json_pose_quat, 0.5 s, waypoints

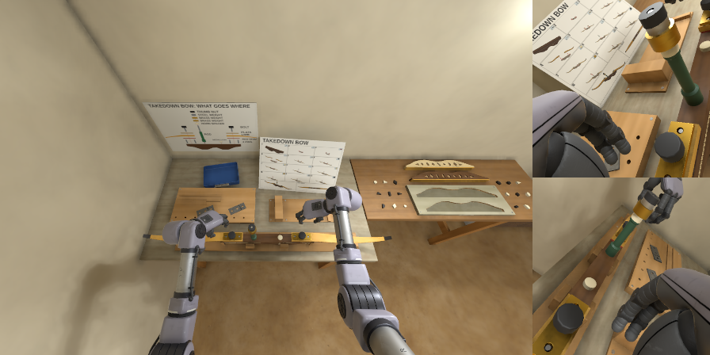R 515 -185 153, 0 0 -100, 5 100 0, 45, tips 15 17 124, 23 76 125, 5 77 125, -11 40 66, -27 37 60. L 476 202 157, 0 0 -100, -75 67 0, 45, tips 15 -17 124, 23 -77 126, 5 -76 125, -11 -40 66, -27 -37 60. Base. Head 0 58. Camera 229 0 968, 53 0 -85, 0 -100 0
{"right": {"position": [0.515, -0.185, 0.153], "rotation": [0.000, -0.024, -1.000, 0.002], "gripper": 0.045, "thumb": [0.015, 0.017, 0.124], "index": [0.023, 0.076, 0.125], "middle": [0.005, 0.077, 0.125], "ring": [-0.011, 0.040, 0.066], "little": [-0.027, 0.037, 0.060]}, "left": {"position": [0.476, 0.202, 0.157], "rotation": [0.000, -0.409, 0.913, -0.002], "gripper": 0.045, "thumb": [0.015, -0.017, 0.124], "index": [0.023, -0.077, 0.126], "middle": [0.005, -0.076, 0.125], "ring": [-0.011, -0.040, 0.066], "little": [-0.027, -0.037, 0.060]}, "base": [0.000, 0.000, 0.000], "head": [0.000, 1.011]}

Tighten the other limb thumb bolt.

{"right": {"position": [0.513, -0.155, 0.156], "rotation": [-0.001, 0.267, -0.964, -0.001], "thumb": [0.015, 0.017, 0.125], "index": [0.023, 0.077, 0.126], "little": [-0.027, 0.037, 0.059]}, "left": {"index": [0.023, -0.076, 0.125], "ring": [-0.011, -0.040, 0.067], "little": [-0.027, -0.037, 0.059]}}
